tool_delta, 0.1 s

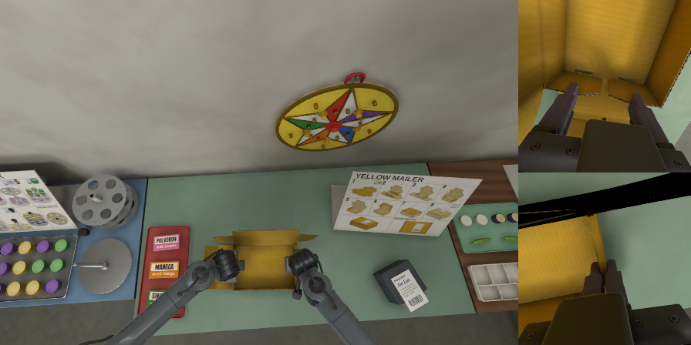R 137 965 17, 6 100 0, 100 -6 2, 9. L -92 949 12, 0 100 1, 2 1 -100, 71. Base. Head 0 69. Camera 1032, 0 93 36, 100 0 0

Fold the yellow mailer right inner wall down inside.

R499500508500500500497 L498501507499500500501 B500500500 E501500
